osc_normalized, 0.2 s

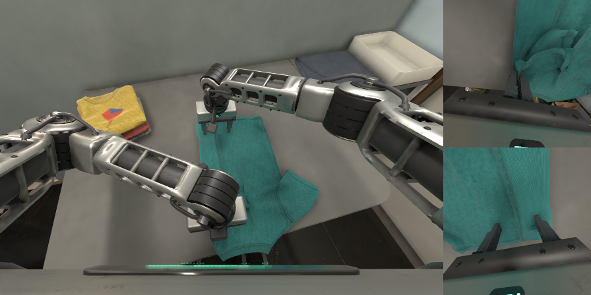R 506 16 797, 10 2 -100, -12 99 1, 70. L 203 10 809, 1 0 -100, 14 -99 0, 5. Base. Head 0 56. Camera 110 0 1278, 56 0 -83, 0 -100 0

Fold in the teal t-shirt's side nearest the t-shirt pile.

[0.040, -0.031, 0.001, -0.003, -0.004, -0.047, -0.27, 0.000, 0.000, 0.000, 0.000, 0.000, 0.000, 1.00, 0.000, 0.000, 0.000, 0.000, 0.000]
